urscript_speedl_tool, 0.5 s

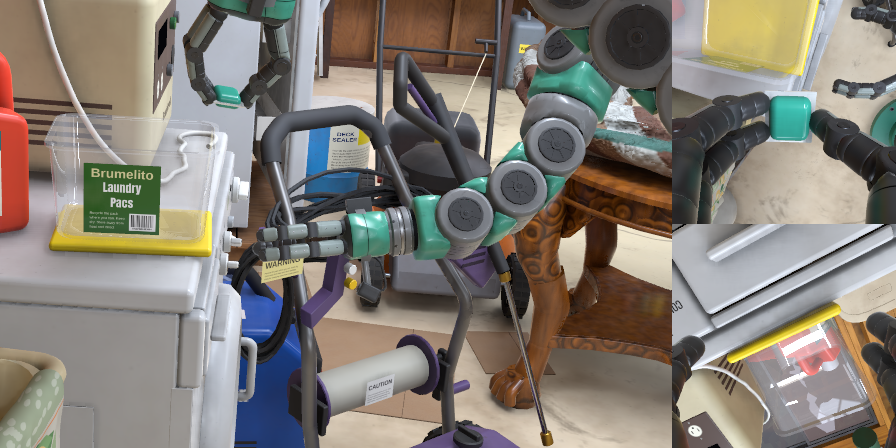R -40 493 1252, -98 15 -15, 8 -40 -91, 112, tips 0 -65 146, 12 64 147, -12 64 147. L -96 284 1172, -21 97 14, 95 17 25, 26, tips 0 26 145, 12 -17 146, -12 -17 147. Camera 1379, 3 34 94, 100 -9 0

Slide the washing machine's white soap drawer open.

speedl(in_tool([0.091, -0.002, 0.002, -0.22, -0.23, 1.15]), a=5) # right
rq_move(90) # right
set_thumb([0.000, 0.018, 0.001]) # right
set_index([0.000, -0.034, 0.000]) # right
set_middle([0.000, -0.034, 0.000]) # right
speedl(in_tool([0.000, 0.000, 0.000, 0.00, 0.00, 0.00]), a=5) # left
rq_move(235) # left
set_thumb([0.000, -0.005, -0.002]) # left
set_index([0.000, 0.002, -0.001]) # left
set_middle([0.000, 0.002, -0.001]) # left
